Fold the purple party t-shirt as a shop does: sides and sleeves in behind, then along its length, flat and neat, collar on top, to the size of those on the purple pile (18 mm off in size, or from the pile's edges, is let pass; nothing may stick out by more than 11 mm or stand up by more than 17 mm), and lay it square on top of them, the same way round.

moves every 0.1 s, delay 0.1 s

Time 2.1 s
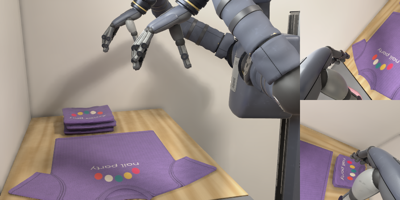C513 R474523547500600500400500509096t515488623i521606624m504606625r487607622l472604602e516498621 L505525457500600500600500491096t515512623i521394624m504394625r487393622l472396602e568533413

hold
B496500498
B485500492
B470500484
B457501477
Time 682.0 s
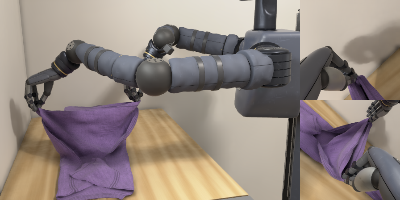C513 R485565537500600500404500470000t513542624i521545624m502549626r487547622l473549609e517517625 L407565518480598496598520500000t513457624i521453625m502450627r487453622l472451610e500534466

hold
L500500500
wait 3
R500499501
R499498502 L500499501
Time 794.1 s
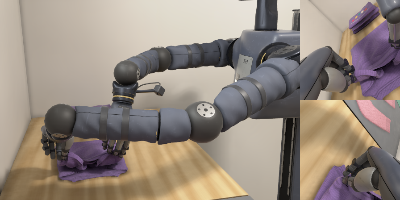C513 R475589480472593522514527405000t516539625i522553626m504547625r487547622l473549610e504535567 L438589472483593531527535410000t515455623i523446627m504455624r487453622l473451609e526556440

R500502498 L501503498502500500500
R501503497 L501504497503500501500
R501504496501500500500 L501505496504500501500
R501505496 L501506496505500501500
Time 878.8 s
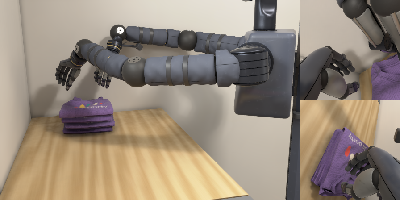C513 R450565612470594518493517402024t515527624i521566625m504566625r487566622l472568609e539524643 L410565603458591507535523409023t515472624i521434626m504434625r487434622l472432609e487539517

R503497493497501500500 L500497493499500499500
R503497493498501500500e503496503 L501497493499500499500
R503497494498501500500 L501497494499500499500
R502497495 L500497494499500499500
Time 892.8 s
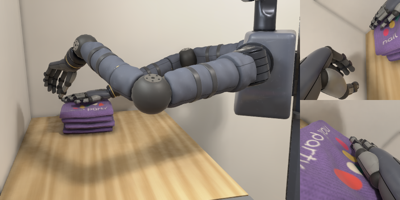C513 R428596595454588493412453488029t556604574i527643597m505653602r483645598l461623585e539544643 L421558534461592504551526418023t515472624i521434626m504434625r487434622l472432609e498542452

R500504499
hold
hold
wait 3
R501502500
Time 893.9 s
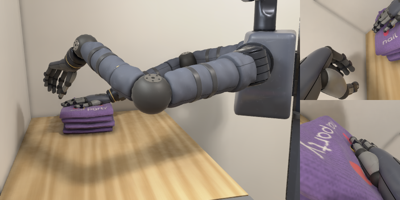C513 R428599594454588493413453488030t556604574i527643597m505653602r483645598l461623585e539548641 L421558534461592504550526418023t515472624i521434626m504434625r487434622l472432609e498542452

R500505500
R500506500
R500506500
R500506500
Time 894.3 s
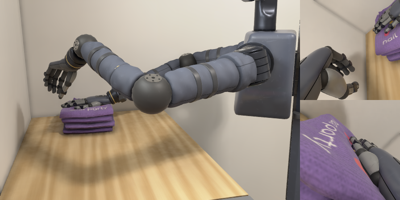C513 R428601594453588493413453488030t556604574i527644596m505653602r483645598l460623585e539550641 L421558534460592504550526418023t515472624i521434626m504434625r487434622l472432609e498542452

R500506500r499500500l499500500
R500507500l499499500
Rl499500499
Rt500500501l500499500
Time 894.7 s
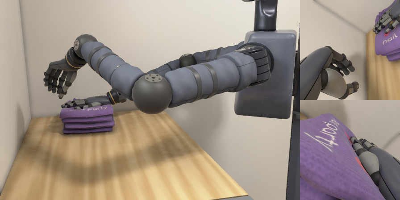C513 R428601594453588493413453488030t555604574i527644596m505653602r482645597l460623585e539550641 L421557534460592504550526418023t515472624i521434626m504434625r487434622l472432609e498542452

R500507501r500499500
R500507501
Ri501499501
Rt500499501
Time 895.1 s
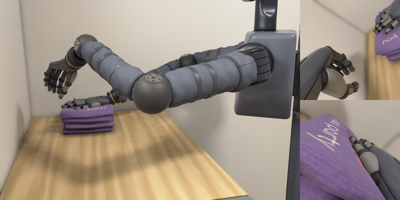C513 R428601594453588493413453488029t556604574i527644596m505653602r482645597l460622585e539550641 L421557534460592504550526418023t515472624i521434626m504434625r487434622l472432609e498542452

hold
Rt500500501i500499501r500500501l501500500
hold
Ri500499501l501500501
Rt501499500i500499501
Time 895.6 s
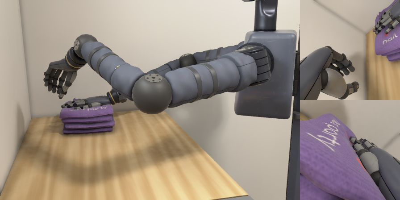C513 R428601594453588493413453488029t556604574i527643597m505653602r482645597l460623584e539550641 L421557534460592504550526418023t515472624i521434626m504434625r487434622l472432609e498542452

Rt500500501l500500501
hold
hold
hold
R500502501r501499501
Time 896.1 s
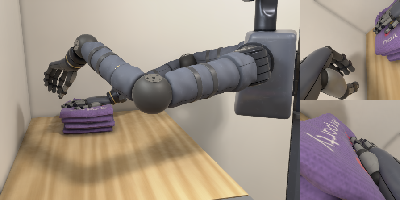C513 R428601594453588493413453488029t555604574i527643597m505653602r482645597l460623585e539550641 L421557534460592504550526418023t515472624i521434626m504434625r487434622l472432609e498542452

R500496501
R499489502501500500500i500500501
R499483502501500500500
R499481503i499500500r499501499l500500499
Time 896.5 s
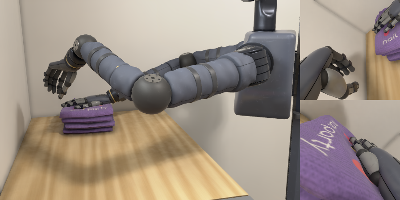C513 R428599594454588493412453488029t555604575i527643597m505653602r483644598l460623585e539548641 L421558534461592504551526418023t515472624i521434626m504434625r487434622l472432609e498542452

R499483505501501500500t500500499i500500499
R497487512501503500500l500500499
R497492517500504500500e500490503
R497495520500503500500e501492504
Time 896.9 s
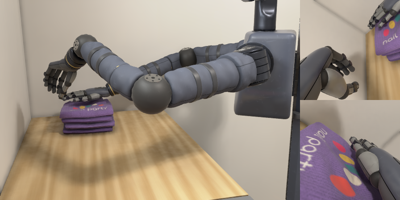C513 R427592597454589495412453489029t555604574i527643597m505653602r482645597l460623585e538543643 L421558534461592504550526418023t515472624i521434626m504434625r487434622l472432609e498542452

R497496520500503500500
R498499517
R498499512500501500500
R499499507500501500500
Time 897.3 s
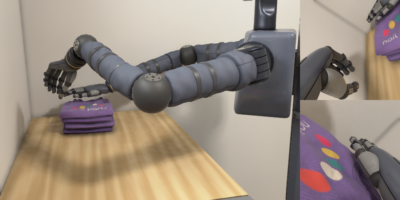C513 R426590605454589497412454493030t555604574i527643596m505653602r482645597l460623585e539541645 L421558534461592504550526418023t515472624i521434626m504434625r487434622l472432609e498542452

hold
hold
hold
R501509504500501501500
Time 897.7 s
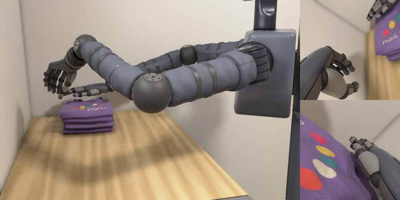C513 R426590607454589497412454494030t555604574i527643596m505653602r482645597l460623585e540540645 L421558534461592504550526418023t515472624i521434626m504434625r487434622l472432609e498542452

R503517508499501501500
R503521512
R502518511
R501511507
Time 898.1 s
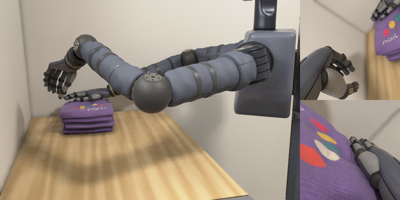C513 R427597611453588497412453495030t555604574i527643596m505653602r482645597l460623585e541545646 L421558534461592504550526418023t515472624i521434626m504434625r487434622l472432609e498542452

hold
hold
hold
hold
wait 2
